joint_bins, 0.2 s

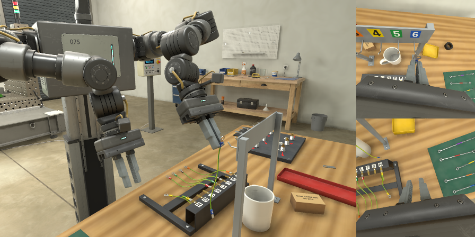R joints 86 15 -98 94 -71 -29 -23, 601 -80 153, 43 7 -90, 16 -99 0, 18. L joints 101 9 -112 79 -59 -24 -20, 721 93 250, 64 1 -77, 1 -100 0, 5. Torso joints 850. Camera 1073 -287 457, -77 58 -27, 60 80 0

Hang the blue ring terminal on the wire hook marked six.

128 128 128 128 128 128 128 42 128 128 128 128 128 128 128 0 128
